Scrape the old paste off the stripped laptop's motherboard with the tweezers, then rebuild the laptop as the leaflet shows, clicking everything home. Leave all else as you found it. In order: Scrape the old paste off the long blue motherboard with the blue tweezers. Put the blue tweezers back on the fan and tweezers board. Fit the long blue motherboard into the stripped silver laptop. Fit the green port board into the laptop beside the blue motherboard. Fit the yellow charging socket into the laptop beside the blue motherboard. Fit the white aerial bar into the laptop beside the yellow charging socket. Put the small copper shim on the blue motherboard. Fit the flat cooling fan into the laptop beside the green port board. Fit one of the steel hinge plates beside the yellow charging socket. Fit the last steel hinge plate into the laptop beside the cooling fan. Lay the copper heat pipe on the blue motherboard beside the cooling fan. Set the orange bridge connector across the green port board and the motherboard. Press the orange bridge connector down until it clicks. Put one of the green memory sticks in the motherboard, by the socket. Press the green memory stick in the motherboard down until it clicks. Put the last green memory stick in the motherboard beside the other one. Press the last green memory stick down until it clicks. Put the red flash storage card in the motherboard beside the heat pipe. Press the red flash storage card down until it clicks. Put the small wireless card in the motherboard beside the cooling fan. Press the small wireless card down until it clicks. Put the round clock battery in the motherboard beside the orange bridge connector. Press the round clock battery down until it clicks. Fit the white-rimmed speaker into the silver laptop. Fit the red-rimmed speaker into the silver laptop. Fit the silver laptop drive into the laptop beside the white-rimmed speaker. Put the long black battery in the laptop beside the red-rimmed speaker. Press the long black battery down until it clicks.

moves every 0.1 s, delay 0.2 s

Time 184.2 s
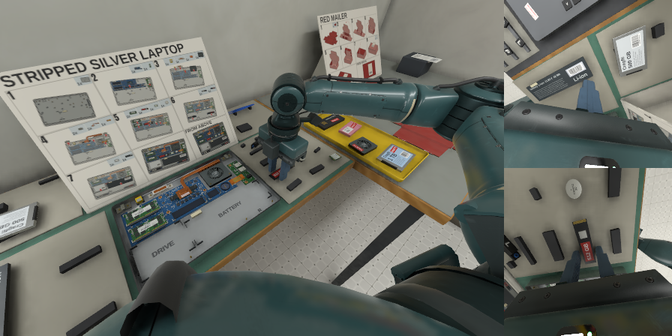C546 R516596344501600501565500424029e589540326 L383573284501600500505500600000e366530212 E480546

hold
hold
R500498500
R500490500
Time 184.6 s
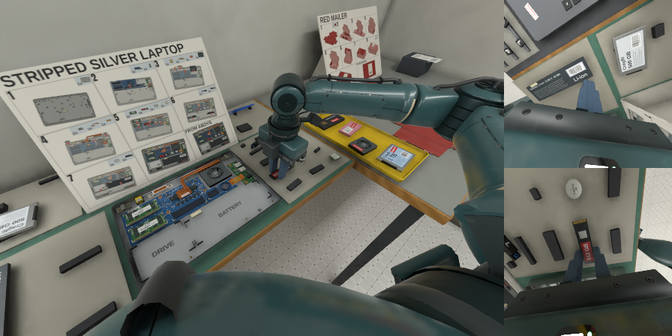C546 R516596344501600501565500424021e589540326 L383573284501600500505500600000e366530212 E480546

R497482499
R485479492e488489507
R471482484e476490513
R458489478500501500500e463494516
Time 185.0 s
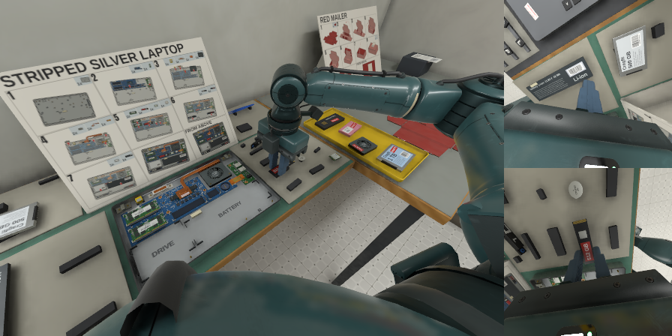C546 R515590344501600501565500424021e589539326 L383573284501600500505500600000e366530212 E480546

R451496475e453498517
R448500473500501500500e448500515
R447500473500502500500e447500512
R447500473e445498507
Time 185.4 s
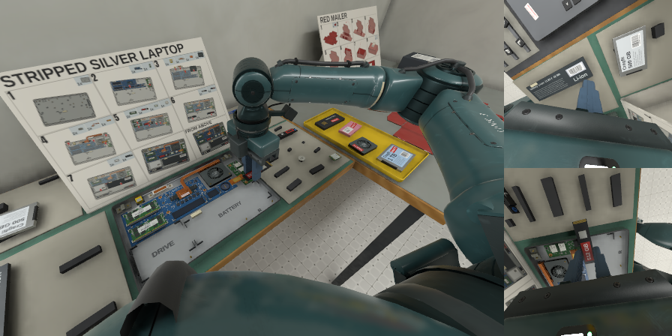C546 R497586334501600501564500423021e574536333 L383573284501600500505500600000e366530212 E480546

R448500473500501501500e446498503
R450500475500501501500e448500499
R454500477500502501500e453501496
R464506481e461501494
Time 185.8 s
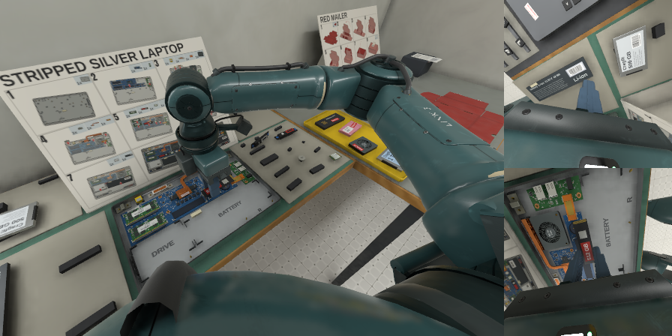C546 R474586323501600501562500422021e550535336 L383573284501600500505500600000e366530212 E480546

R475512487
R486513494
R495512498
hold
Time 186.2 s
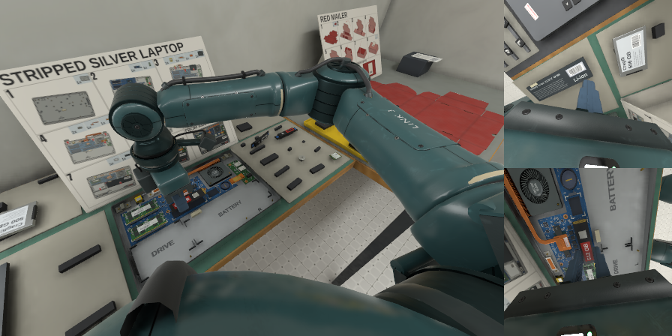C546 R460589316500600501561501421021e533535334 L383572284501600500505500600000e366530212 E480546

R501502500
hold
R500500500
hold
hold
